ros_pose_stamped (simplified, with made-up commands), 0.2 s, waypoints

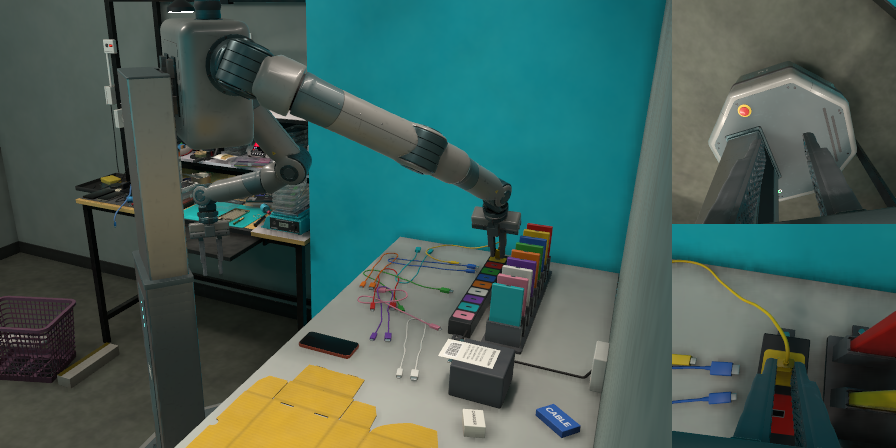R 817 -221 887, 37 31 -87, 64 -77 0, 16. L 84 329 736, -4 -23 -97, 99 -16 0, 40. Base. Camera -314 -1580 1605, 38 86 -35, 91 -41 0
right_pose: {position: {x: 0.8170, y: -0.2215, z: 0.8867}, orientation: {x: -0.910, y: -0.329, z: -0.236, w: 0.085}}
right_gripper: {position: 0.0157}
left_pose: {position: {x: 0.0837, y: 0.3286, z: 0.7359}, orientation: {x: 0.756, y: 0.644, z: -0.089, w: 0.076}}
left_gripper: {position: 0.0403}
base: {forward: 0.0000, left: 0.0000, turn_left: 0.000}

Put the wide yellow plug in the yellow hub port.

right_pose: {position: {x: 0.8152, y: -0.2211, z: 0.8755}, orientation: {x: -0.910, y: -0.329, z: -0.238, w: 0.086}}
right_gripper: {position: 0.0003}
left_pose: {position: {x: 0.0851, y: 0.3282, z: 0.7360}, orientation: {x: 0.759, y: 0.640, z: -0.088, w: 0.078}}
base: {forward: -0.0004, left: -0.0006, turn_left: 0.000}
